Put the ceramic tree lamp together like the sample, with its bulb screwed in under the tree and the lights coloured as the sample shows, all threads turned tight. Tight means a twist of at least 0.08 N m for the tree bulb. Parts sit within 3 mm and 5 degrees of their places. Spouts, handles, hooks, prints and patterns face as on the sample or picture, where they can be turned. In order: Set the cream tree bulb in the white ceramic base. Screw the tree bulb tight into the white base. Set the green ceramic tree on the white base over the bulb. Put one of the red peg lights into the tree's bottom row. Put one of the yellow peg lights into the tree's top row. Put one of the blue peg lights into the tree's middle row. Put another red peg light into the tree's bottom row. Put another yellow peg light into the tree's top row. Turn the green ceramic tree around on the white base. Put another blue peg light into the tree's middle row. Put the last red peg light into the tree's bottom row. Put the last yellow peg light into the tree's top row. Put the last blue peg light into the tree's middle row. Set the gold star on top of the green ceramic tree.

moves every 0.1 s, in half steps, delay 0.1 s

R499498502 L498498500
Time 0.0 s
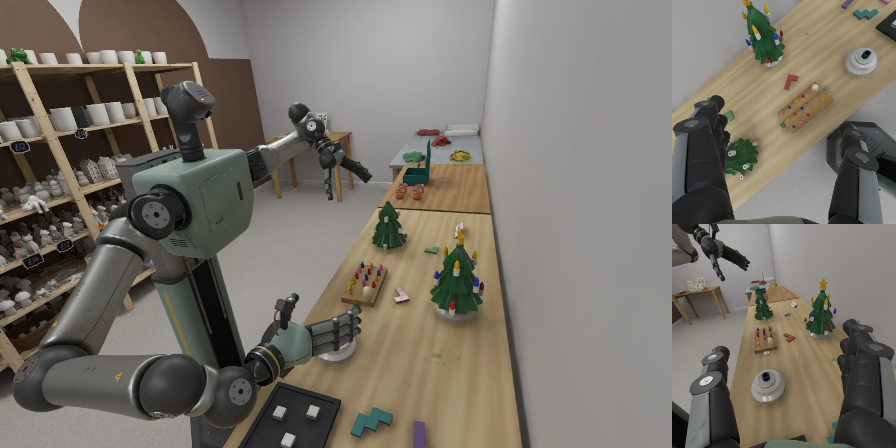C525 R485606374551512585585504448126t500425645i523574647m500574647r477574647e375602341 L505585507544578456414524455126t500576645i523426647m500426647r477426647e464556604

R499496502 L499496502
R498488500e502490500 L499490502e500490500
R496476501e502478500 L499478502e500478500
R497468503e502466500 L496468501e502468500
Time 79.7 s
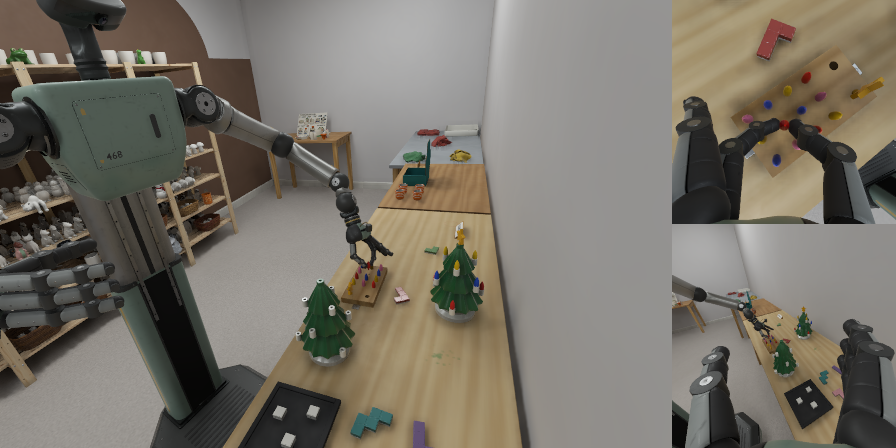C525 R417549337571512569569504428126t500425645i523574647m500574647r477574647e302545333 L516651494527585455413500450008t500514645i523411640m500488646r477406636e441553566

L435456444498478500500i500500499r500507504
L426470432498474500500i500501500r500507504
L424480426500474500500t500492497i500503502r500507504e486524495
L428482423500472500500i500507504r500507504e489538482
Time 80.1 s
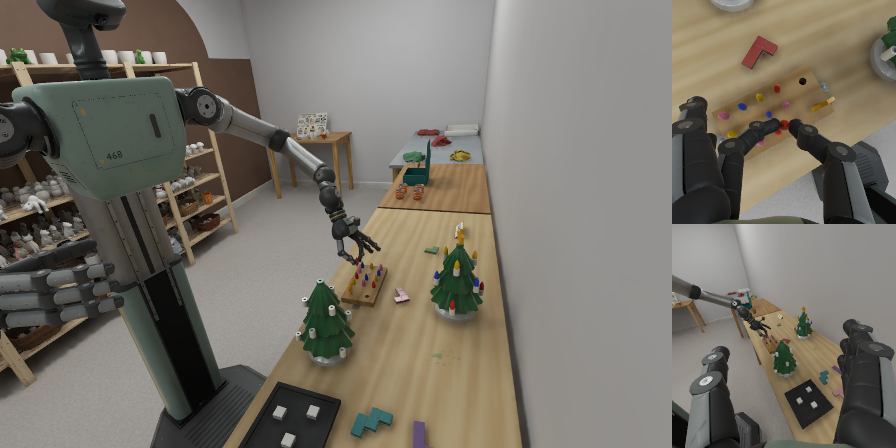C525 R417549337571511569569504428126t500425645i523574647m500574647r477574647e302545333 L502643481534585459423500436008t500514645i523412640m500488646r477414641e437554568

L430488422500472500500e476564469
L429490420500474500500i500503502r500504502e451594452
L431490420500474500500i500502501e429610437
L434492421500474500500e420608425
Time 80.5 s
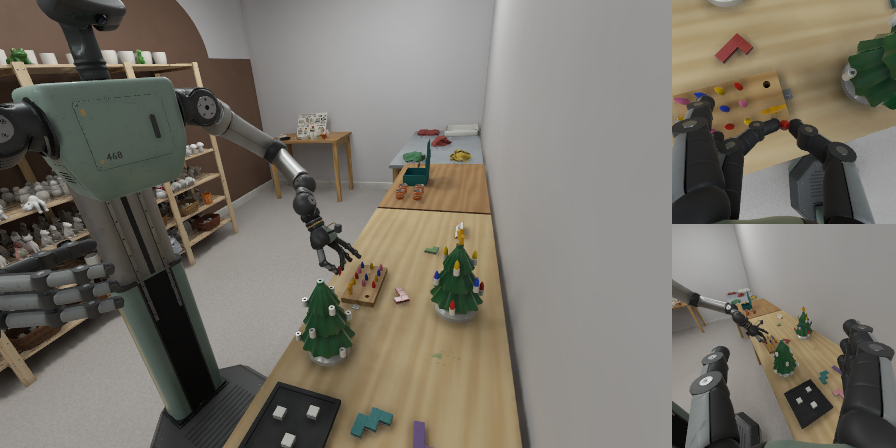C525 R417549337571512569569504428126t500425645i523574647m500574647r477574647e302545333 L487641464541585467437500422008t500514645i523417643m500488646r477420645e428571559

L435494419500474500500i500501500r500502500e425592419
L437496419500474500500e457564426
L437498417500478500500i500501500r500501500e513530435
L436500415500482500500i500503501e560508432
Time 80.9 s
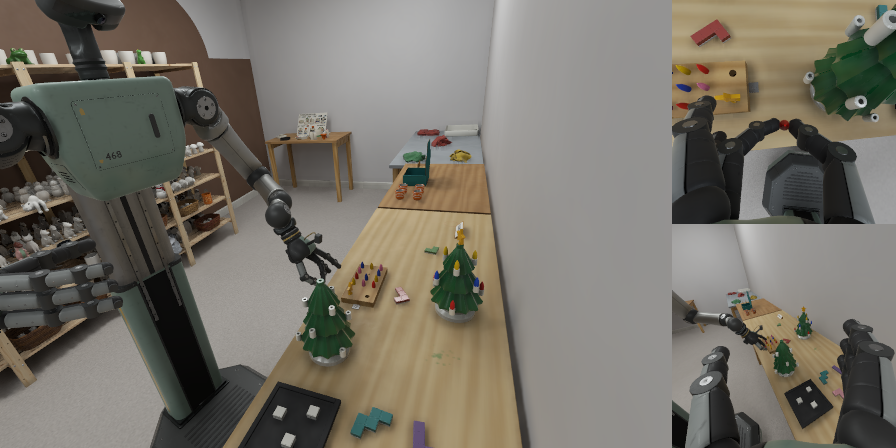C525 R417549337572511569569504428126t500425645i523574647m500574647r477574647e302545333 L473640445546585475453500412008t500514645i523418644m500488646r477423645e419586544

L441504416500482500500
L441508416500480500500
L446508421500480500500
L452508429500482502500
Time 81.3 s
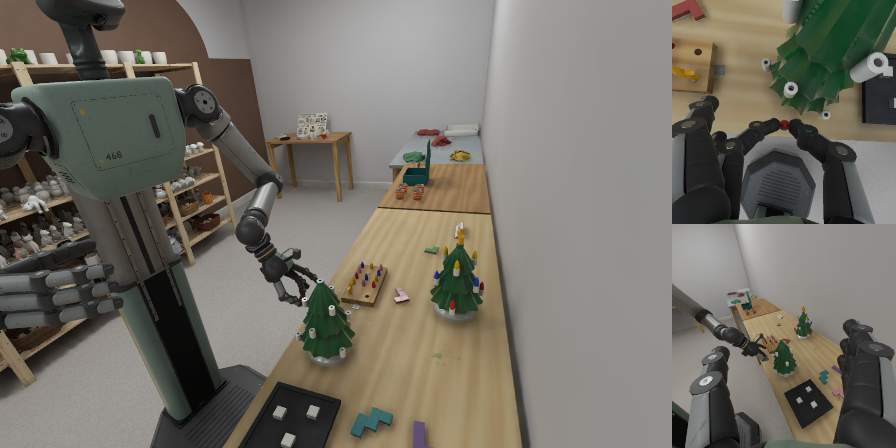C525 R417549337572512569569504428126t500425645i523574647m500574647r477574647e302545333 L461641427550585483467500406008t500514645i523421645m500488646r477422645e436584523

L463508441500486502500e503510409
L479508458500492500500e492510432
L496510474e484510461
L509510487
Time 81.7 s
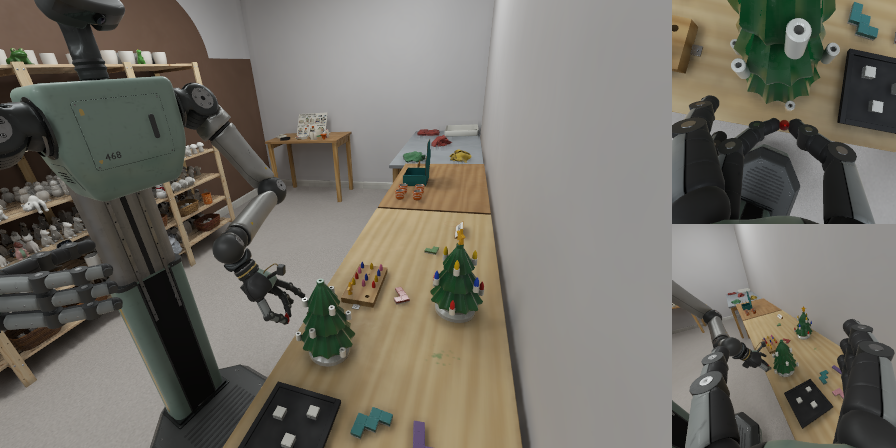C525 R417549337572511569569504428126t500425645i523574647m500574647r477574647e302545333 L455643415551585488475501403008t500514645i523421645m500488646r477422645e436586508

L509506496
L502502500498500500500
hold
hold
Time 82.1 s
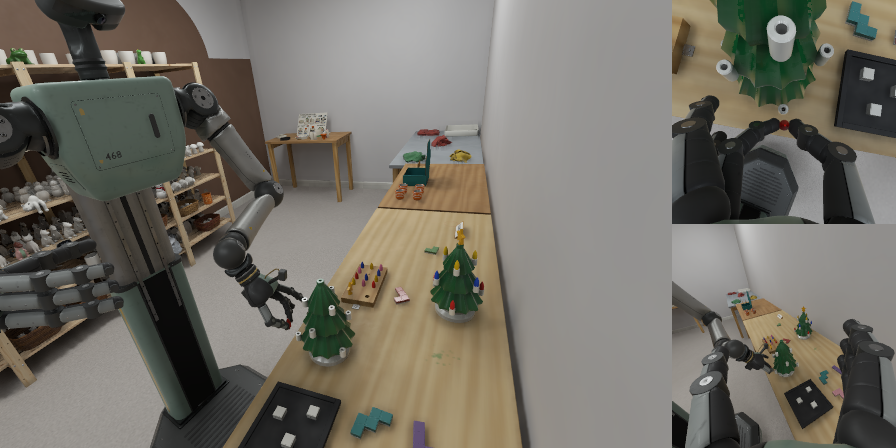C525 R417549337571511569569504428126t500425645i523574647m500574647r477574647e302545333 L456644413551585487476500403008t500514645i523421645m500488646r477422645e435587508

L512498499500500500500
L524500498
L526504498
L520504499
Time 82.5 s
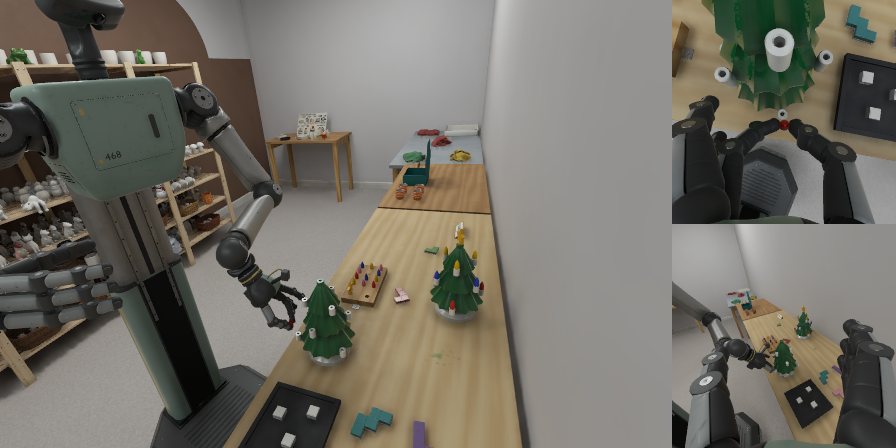C525 R417549337572511569569504428126t500425645i523574647m500574647r477574647e302545333 L460645413551585487476500403008t500514645i523421645m500488646r477422645e433588508

L512504499
L506506501
L500508502
L499508504
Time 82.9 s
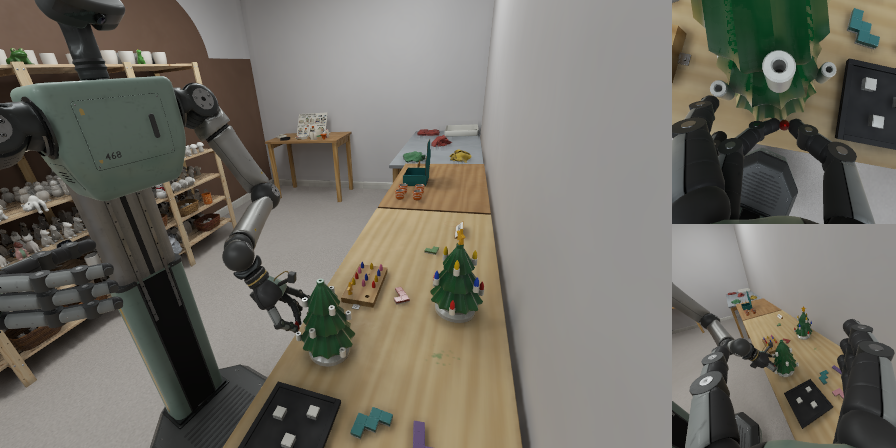C525 R417549337572511569569504428126t500425645i523574647m500574647r477574647e302545333 L462646412551585487475500403008t500514645i523421645m500488646r477422645e431588507

L499508504
L500510502
L500510502
L499508502
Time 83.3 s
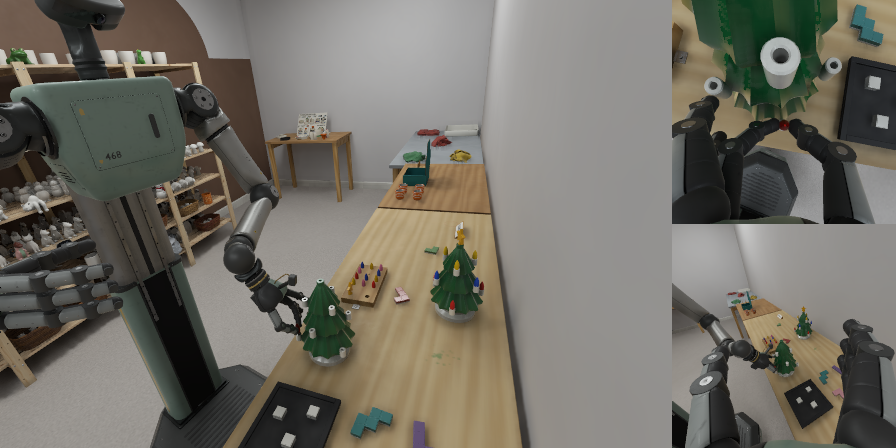C525 R417549337572511569569504428126t500425645i523574647m500574647r477574647e302545333 L462649412551585487476500403008t500514645i523421645m500488646r477422645e430589507

L499504502
hold
hold
hold
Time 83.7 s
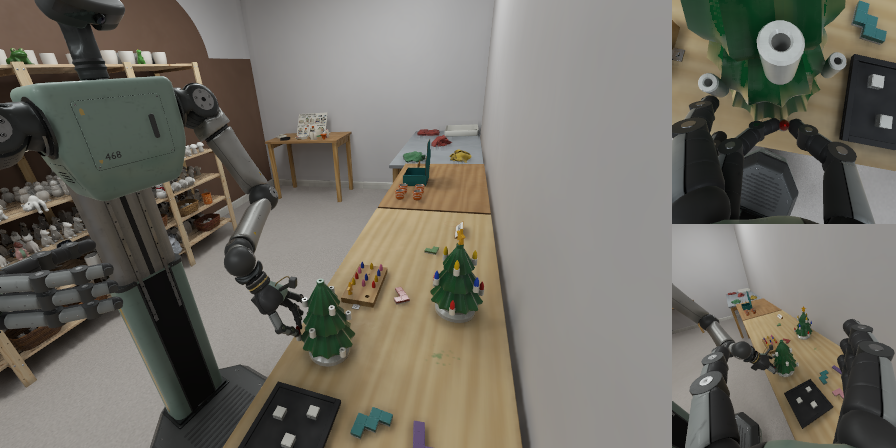C525 R417549337572511569569504428126t500425645i523574647m500574647r477574647e302545333 L462650412551585487475500403008t500514645i523421645m500488646r477422645e430589507

hold
hold
L500500502
hold
L501498504
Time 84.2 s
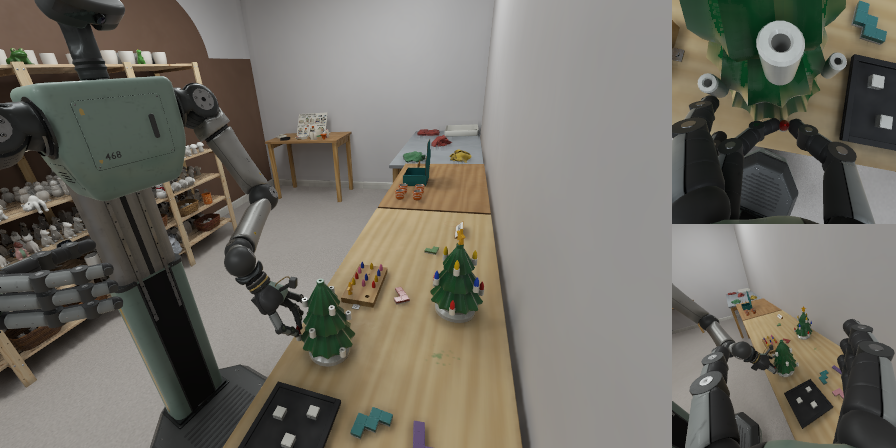C525 R417549337572511569569504428126t500425645i523574647m500574647r477574647e302545333 L462650412551585487475500403008t500514645i523421645m500488646r477422645e430589507

hold
hold
Lt500494498i500501500m500509497
Lt500498499m500503499
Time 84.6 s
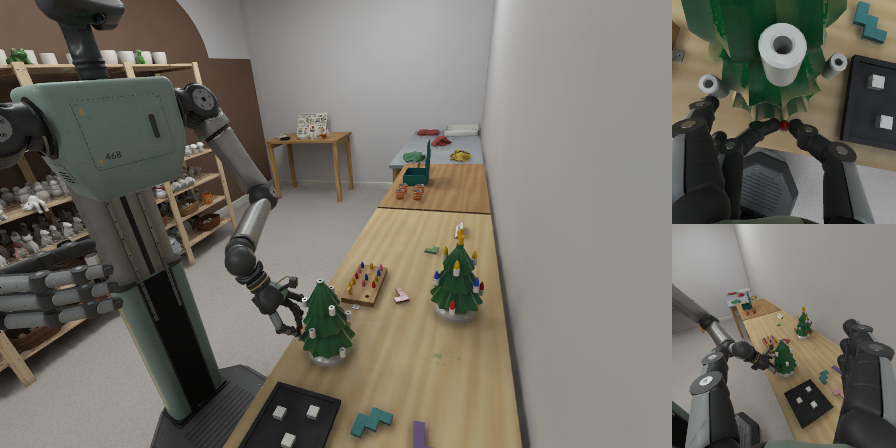C525 R417549337572511569569504428126t500425645i523574647m500574647r477574647e302545333 L462650412551585487475500403008t500514645i523422645m500488646r477422645e430589507

Lt500501500i500499500m500499500
Li500499500
Lt500501500
Lt500501500m500499500
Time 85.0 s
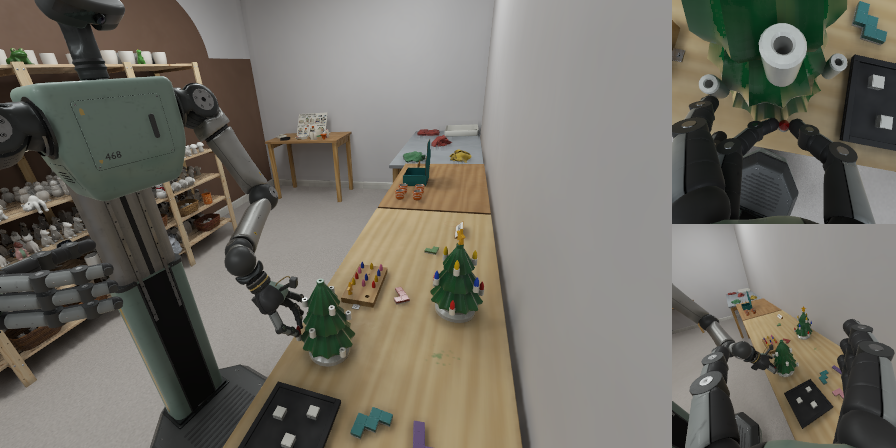C525 R417549337572511569569504428126t500425645i523574647m500574647r477574647e302545333 L462650412551585487475500403011t500515645i523421645m500486646r477422645e430589507

Lt500503500m500497500
Lt500504500
Lt500503500i500495497r500494497
Li500486492m500498500r500485492
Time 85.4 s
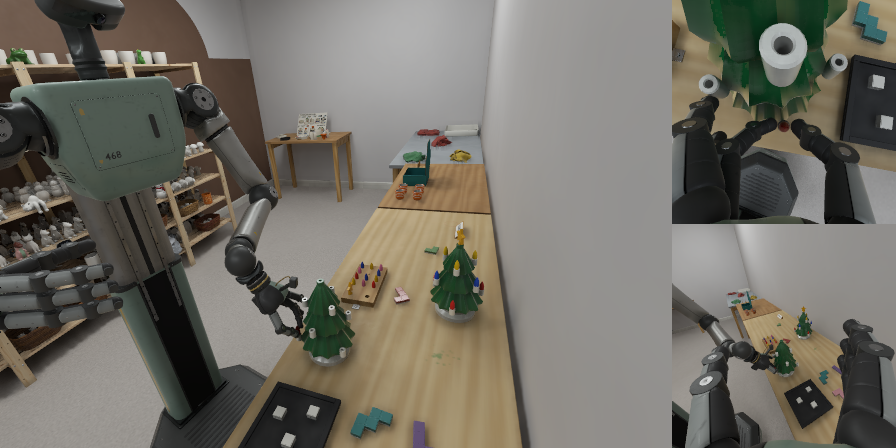C525 R417549337572511569569504428126t500425645i523574647m500574647r477574647e302545333 L462650412551585487475500403017t500518645i523420644m500484646r477421644e430589507

L497496503t500501500i500486492r500483491
L485486506i500487491r500487491
L474474512i500489492m500499500r500489492
L468466530500498500500i500491493r500495496
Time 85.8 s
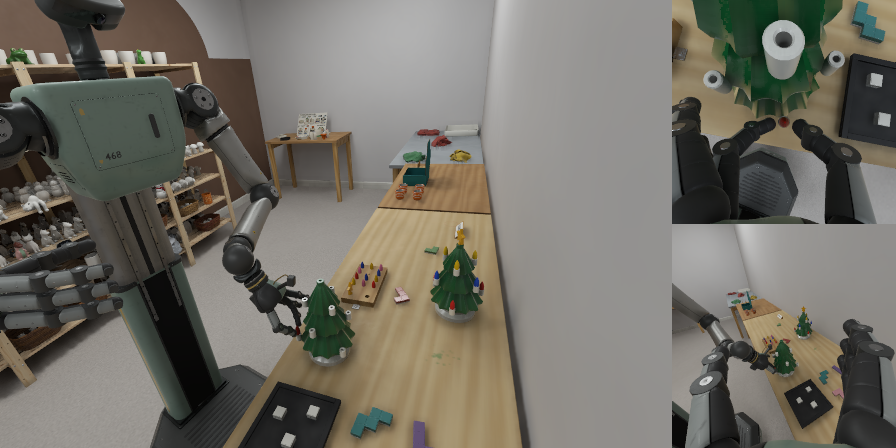C525 R417549337572511569569504428126t500425645i523574647m500574647r477574647e302545333 L460647413551585487475500403019t500519645i523404634m500483646r477404635e432588508

L471466552
L500480576500496500500r500496496
L530496591500494500500i500498499
L554502596500494500500r500497497
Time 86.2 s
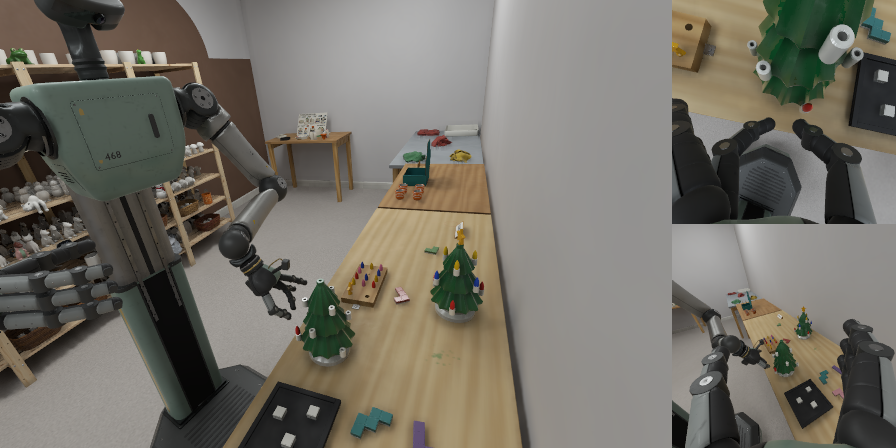C525 R417549337571511569569504428126t500425645i523574647m500574647r477574647e302545333 L459643428551585489479500402020t500519645i523398629m500482646r477401632e437584521

L563504592500494500500
L566506587500494500500e438512575
L570504584500492498500
L574504585500492498500i500498498
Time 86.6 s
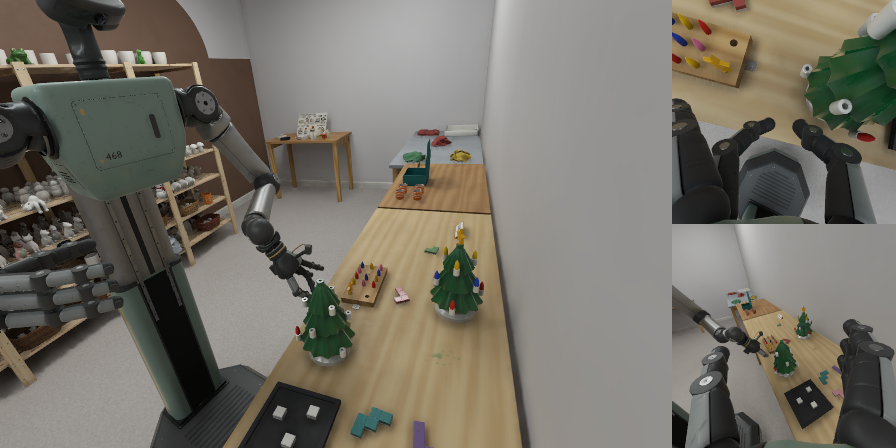C525 R417549337572511569569504428126t500425645i523574647m500574647r477574647e302545333 L474644446551585491483500401020t500519645i523399631m500482646r477400632e424586538

L574504585500494498500r500496496
L575504587501494498500
L575502587501494498500e441514502
L575502587500492498500e451514491
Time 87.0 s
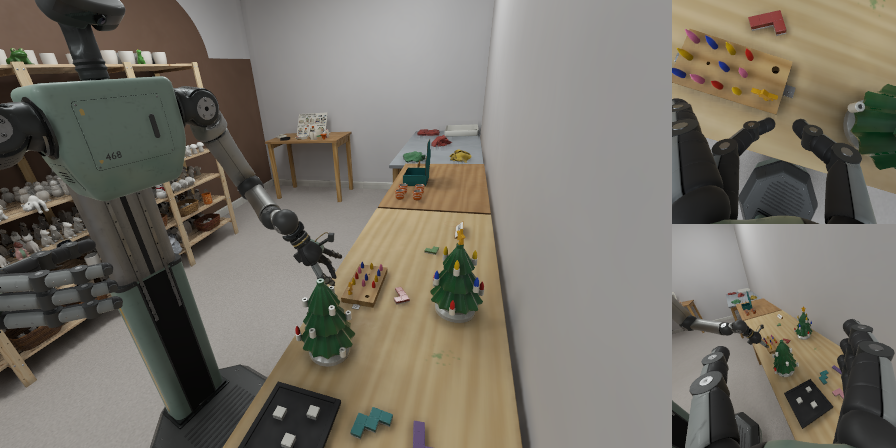C525 R417549337572511569569504428126t500425645i523574647m500574647r477574647e302545333 L489645464552585493486500401020t500519645i523399631m500482646r477400632e406590541

L573504589500492498500e461512485
L569504588500494498500e476510479
L567502589500494500500e489510478
L565502589500494500500
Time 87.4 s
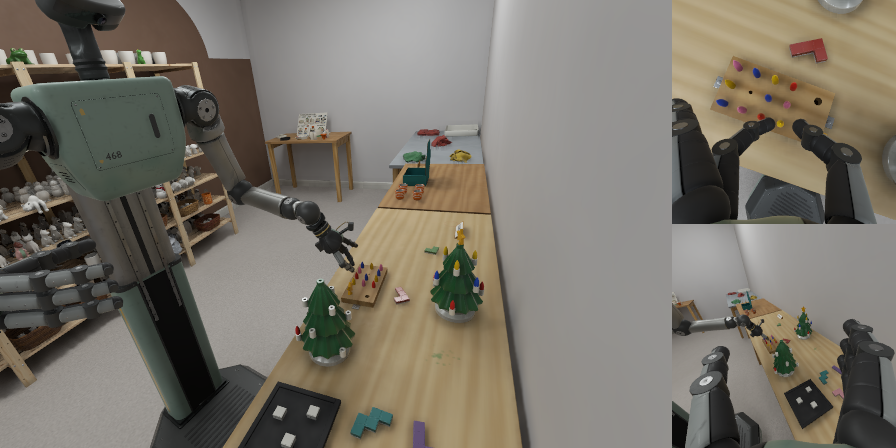C525 R417549337572511569569504428126t500425645i523574647m500574647r477574647e302545333 L505646482552585495491500400020t500519645i523399631m500482646r477400632e400593537

L563504590500494498500
L557512583500494498500
L548520573502494500500e529494501
L532526548e527494508
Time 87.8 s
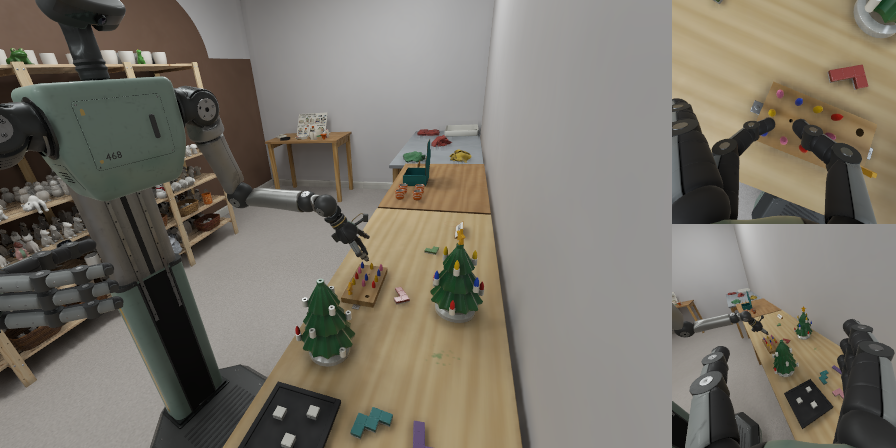C525 R417549337572511569569504428126t500425645i523574647m500574647r477574647e302545333 L517649500553585498495500400020t500519645i523399631m500482646r477400632e403594534

L514526523e514496507
L502516508
hold
hold
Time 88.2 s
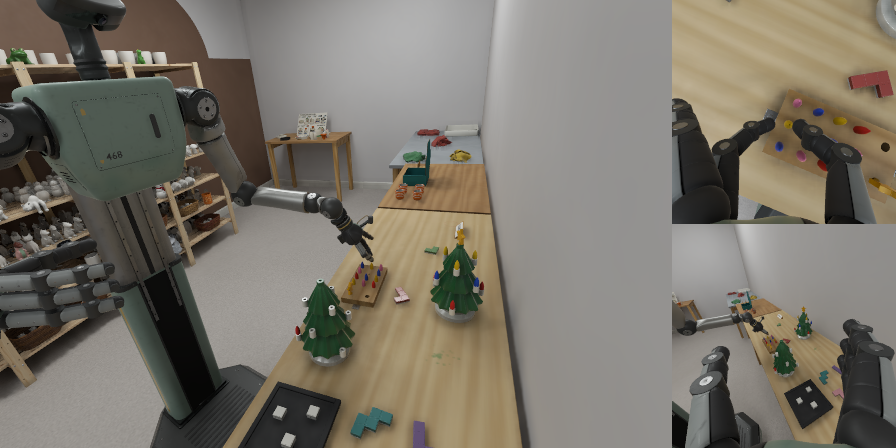C525 R417549337572511569569504428126t500425645i523574647m500574647r477574647e302545333 L519653503553585498496500400020t500519645i523399631m500482646r477400632e404593535

L500498500
L500500500
L501510496
L501520494
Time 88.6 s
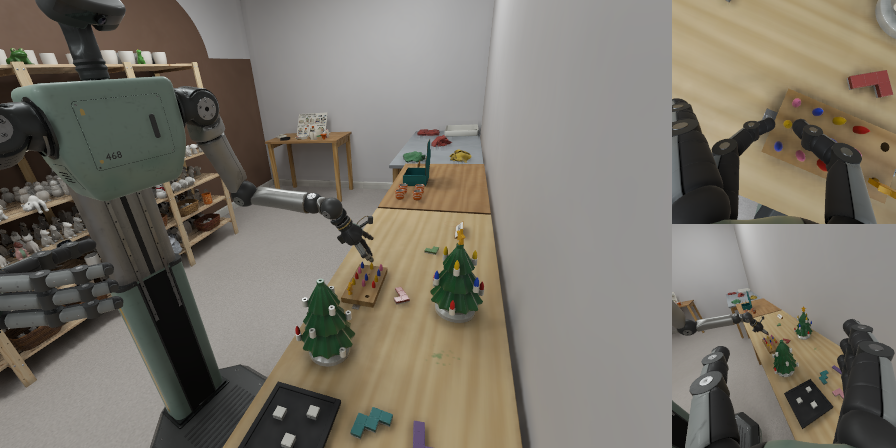C525 R417549337572511569569504428126t500425645i523574647m500574647r477574647e302545333 L519654502553585498496500400020t500519645i523399631m500482646r477400632e405593535

L499524494
L499524496
L500524498
L499520502t500498500i500498498m500501500r500497497
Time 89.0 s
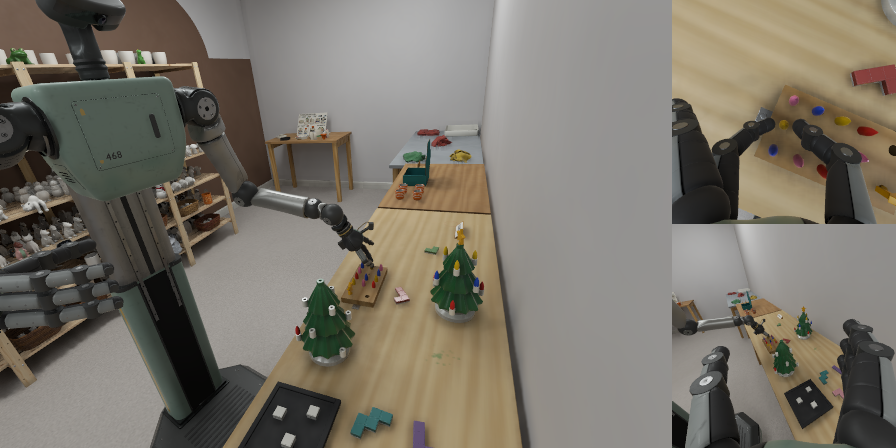C525 R417549337572511569569504428126t500425645i523574647m500574647r477574647e302545333 L520659501553585498496500400020t500519645i523399631m500482646r477400632e406593534

L499516502t500495500m500505500
L498508500
L498502500t500495500m500505500
Lt500495500m500505500
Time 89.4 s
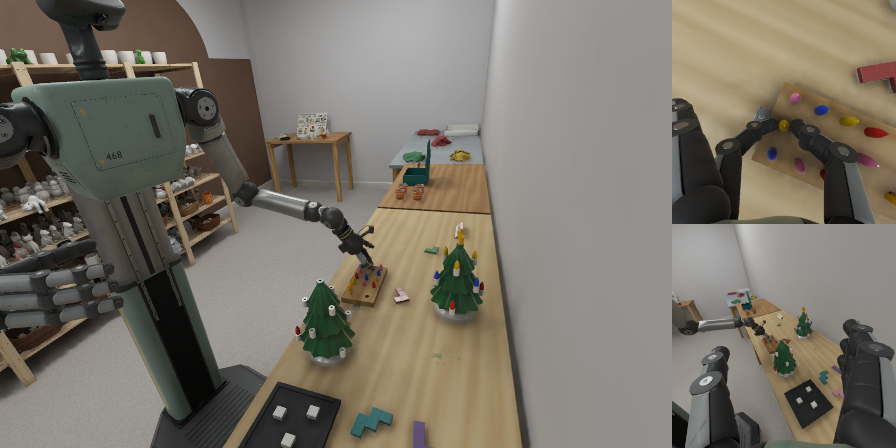C525 R417549337572511569569504428126t500425645i523574647m500574647r477574647e302545333 L520661501553585498496500400011t500515645i523400631m500486647r477401632e406593534

L499500502t500499500m500501500
L499498502t500497499i500498498m500505498r500497497
L499488502t500494497i500501501m500510495r500500499
L500472502t500492496i500505504m500513494r500504503e501498506
L500454502i500507505r500505504e499498504
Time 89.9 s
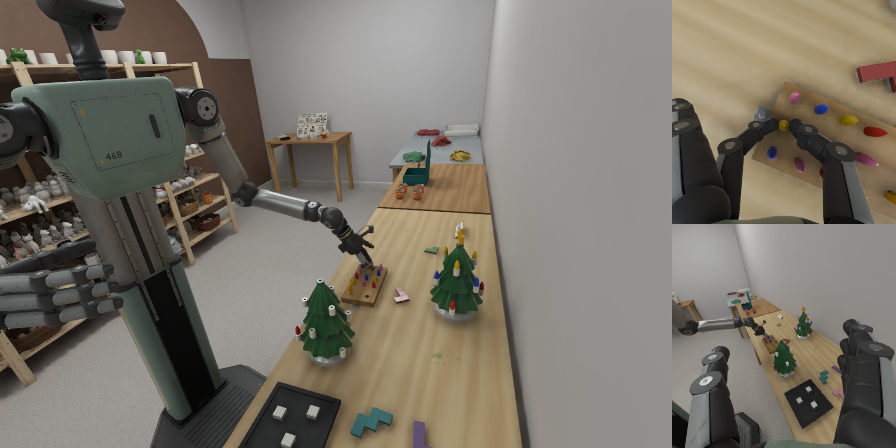C525 R417549337572511569569504428126t500425645i523574647m500574647r477574647e302545333 L519660501553585498496500400008t500514645i523401632m500488646r477403634e406593534

L495440497t500492497i500507505r500504503e494500499
L479434474498504500500i500507505m500512495r500503502e486504493
L463436447498506500500i500507504
L452448429500508500500i500507504
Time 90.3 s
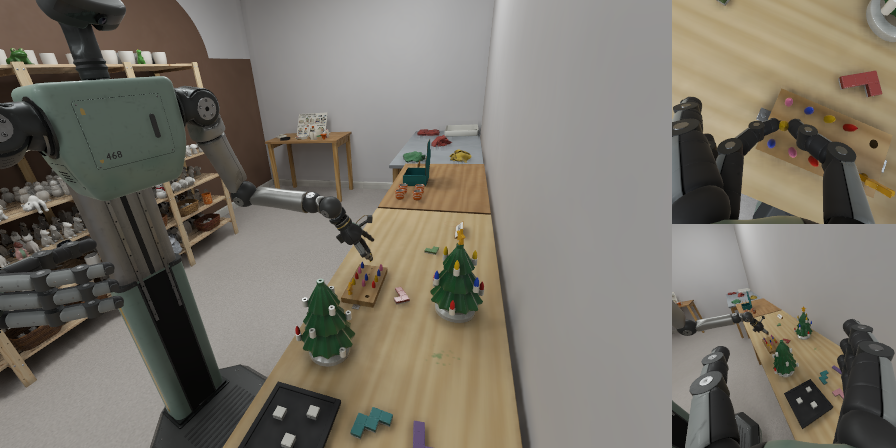C525 R417549337571511569569504428126t500425645i523574647m500574647r477574647e302545333 L517647497553585497494500400008t500513645i523409639m500488646r477411640e402594534

L445460419500510500500i500506503r500499499
L443466417500510500500i500506503
L442468415500510500500i500506503e507496513
L445468417500510500500i500506503e518494516
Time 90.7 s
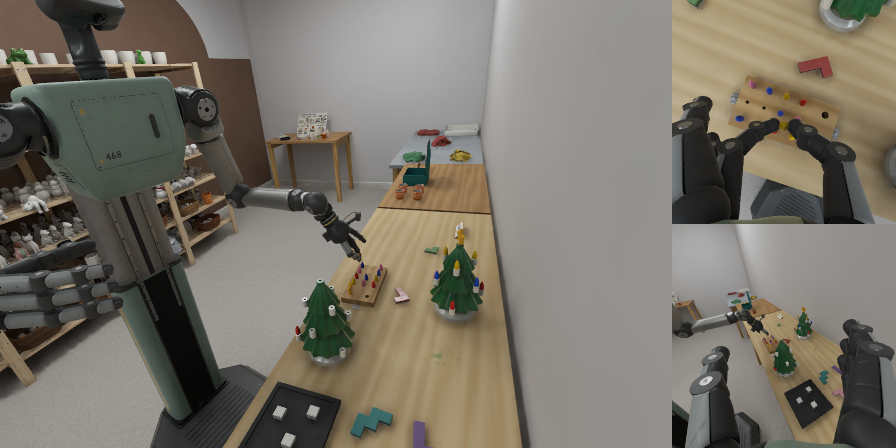C525 R417549337571511569569504428126t500425645i523574647m500574647r477574647e302545333 L505638479552585494487500401008t500513645i523417643m500488646r477415642e400594535

L442468415498512500500e525494510
L442468415498512500500
L445468417498512500500
L444466415498512500500
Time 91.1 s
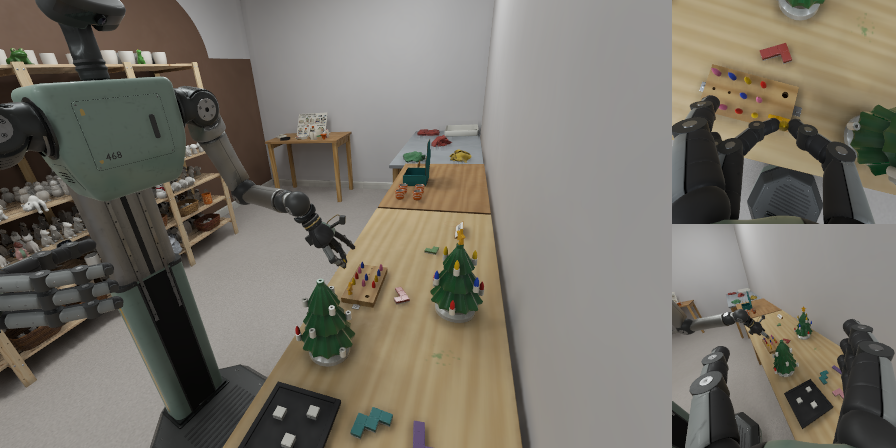C525 R417549337571511569569504428126t500425645i523574647m500574647r477574647e302546333 L492632460552585489479500402008t500513645i523422645m500488646r477416643e408592538

L442466413500512500500
L442468415500512500500
L442468415498510500500
L440468414499510502500
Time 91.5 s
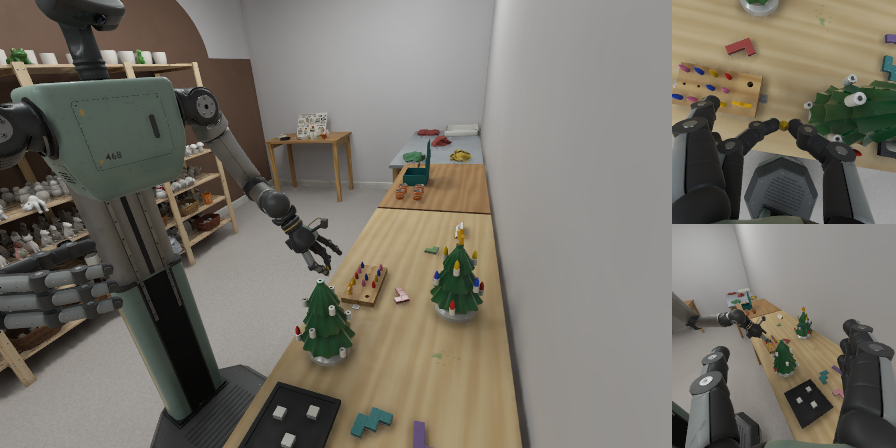C525 R417549337572511569569504428126t500425645i523574647m500574647r477574647e302546333 L480625441551585485471501404008t500513645i523422645m500488646r477416643e422589533

L441468416499512502500
L443468417499512502500
L451470423500510500500
L462478437500510500500
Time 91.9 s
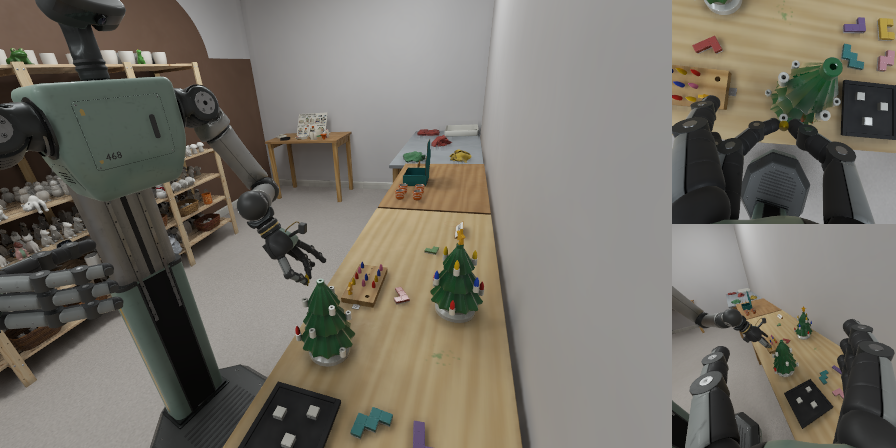C525 R417549337572511569569504428126t500425645i523574647m500574647r477574647e302546333 L468618423549585481464500407008t500513645i523422645m500488646r477416643e430588520

L478486452500508500500
L495494470
L510500483498502500500
hold
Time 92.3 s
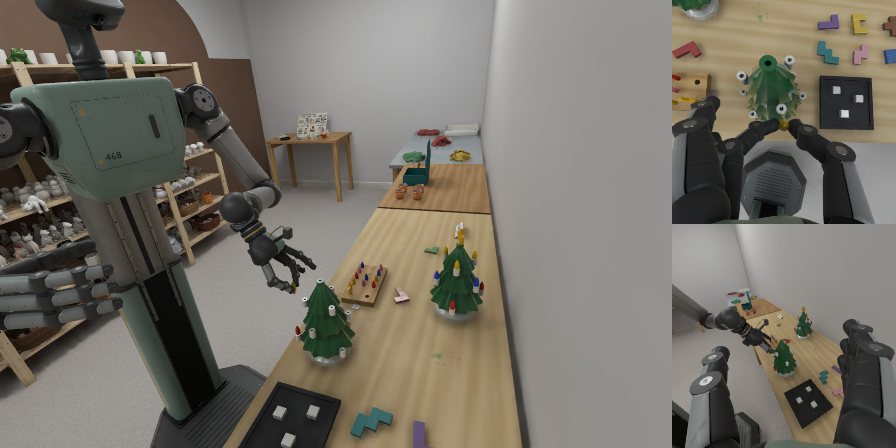C525 R417549337572511569569504428126t500425645i523574647m500574647r477574647e302546333 L464616413549585479460501408008t500513645i523422645m500488646r477416643e431589512

L502500501
hold
hold
L511502503
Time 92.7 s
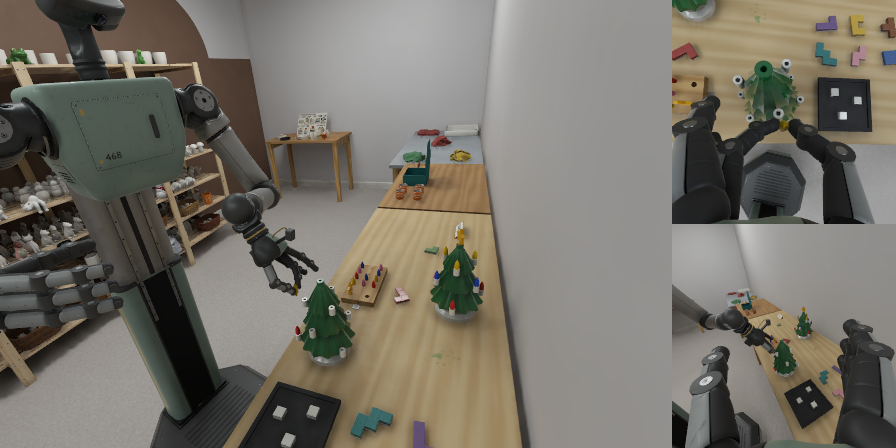C525 R417549337572511569569504428126t500425645i523574647m500574647r477574647e302546333 L465616412549585479460500409008t500513645i523422645m500488646r477416643e431589512

L523504503
L521504503
L515502503
L509504502
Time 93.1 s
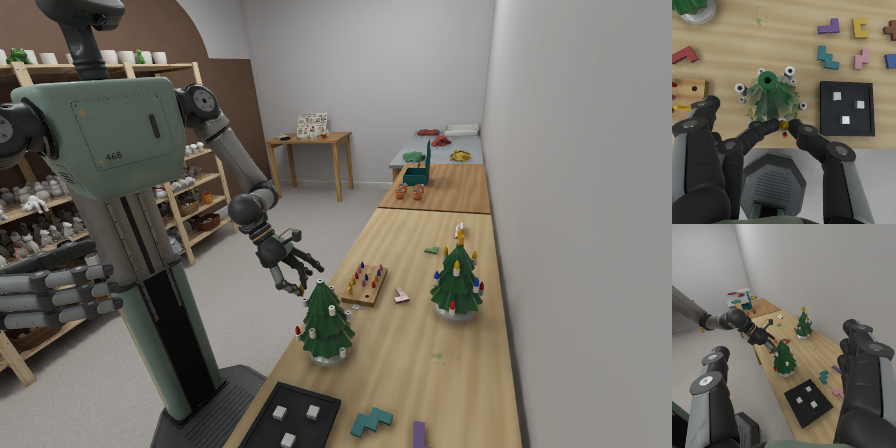C525 R417549337572511569569504428126t500425645i523574647m500574647r477574647e302546333 L469617412548585479460500409008t500513645i523422645m500488646r477416643e429590512

L503506503
L501508504
L500508502
L499508502
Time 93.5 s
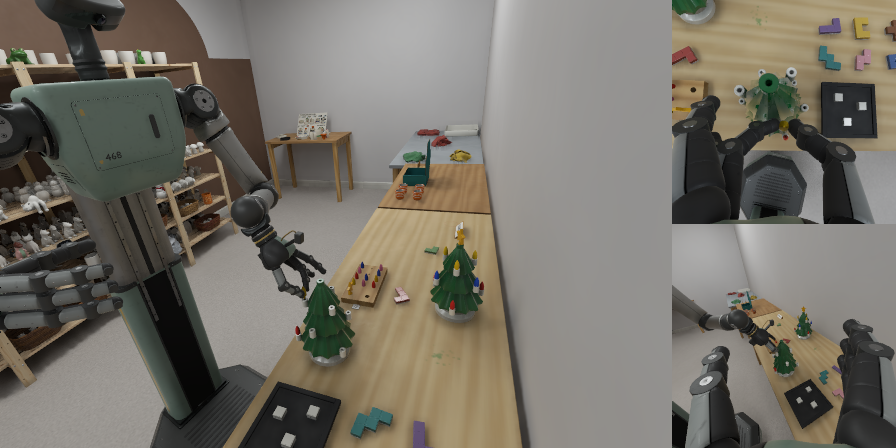C525 R417549337572511569569504428126t500425645i523574647m500574647r477574647e302546333 L470619412548585479460500409008t500513645i523422645m500488646r477416643e429590512

L499508502
L499510504
L499508504
L499504502
